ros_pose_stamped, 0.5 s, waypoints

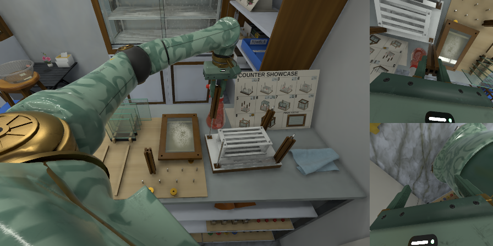R -9 -254 641, 1 0 -100, -32 95 -1, 110. L 555 338 1147, -1 0 -100, -76 66 1, 24. Base. Camera 86 56 1518, 51 49 -71, 69 -72 0
right_pose: {position: {x: -0.0089, y: -0.2538, z: 0.6410}, orientation: {x: -0.163, y: 0.987, z: -0.002, w: 0.005}}
right_gripper: {position: 0.1100}
left_pose: {position: {x: 0.5554, y: 0.3378, z: 1.1468}, orientation: {x: 0.415, y: -0.910, z: -0.002, w: 0.005}}
left_gripper: {position: 0.0236}
base: {forward: 0.0000, left: 0.0000, turn_left: 0.000}

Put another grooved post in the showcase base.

left_pose: {position: {x: 0.5554, y: 0.3381, z: 1.0617}, orientation: {x: 0.415, y: -0.910, z: -0.002, w: 0.004}}
left_gripper: {position: 0.0186}
